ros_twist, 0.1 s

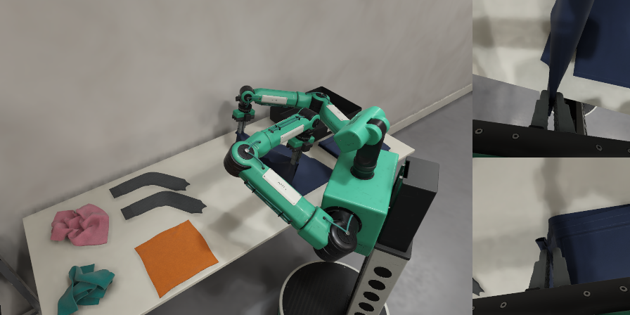R 695 -333 1002, 10 17 -98, -49 -85 -20, 6. L 328 -117 1091, 11 17 -98, -49 -85 -21, 9. Base. Camera 47 939 2039, 36 -67 -65, -89 -45 -3

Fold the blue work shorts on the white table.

right_twist: {linear: {x: 0.031, y: 0.046, z: -0.002}, angular: {x: 0.00, y: 0.00, z: 0.00}}
right_gripper: {position: 0.007}
left_twist: {linear: {x: 0.024, y: 0.045, z: -0.001}, angular: {x: 0.00, y: 0.00, z: 0.00}}
left_gripper: {position: 0.005}
cmd_vel: {linear: {x: -0.028, y: -0.042}, angular: {z: 0.01}}
